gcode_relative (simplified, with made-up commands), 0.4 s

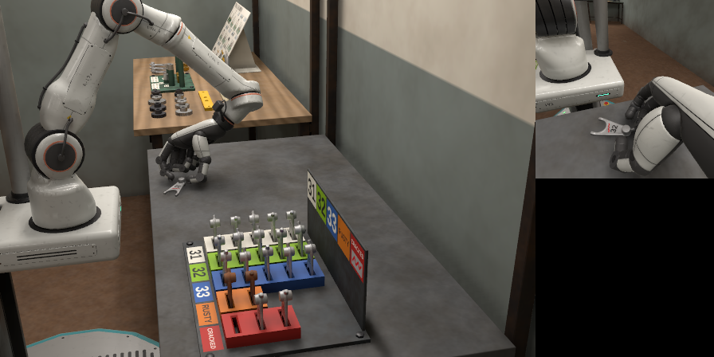R 349 122 11, -29 -40 -87, -81 58 0, 22, tips 24 36 154, 24 97 157, 9 62 105, -14 57 94, -30 56 84. Base. Camera 290 -1461 665, 17 91 -38, 98 -20 -2

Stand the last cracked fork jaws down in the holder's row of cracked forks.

G91 G1 X-2.7 Y-4.3 Z-10.6 A0.0 B0.0 C0.0 S13.8
M100 (thumb) 0.4 3.0 0.0
M100 (index) 1.3 -6.5 0.1
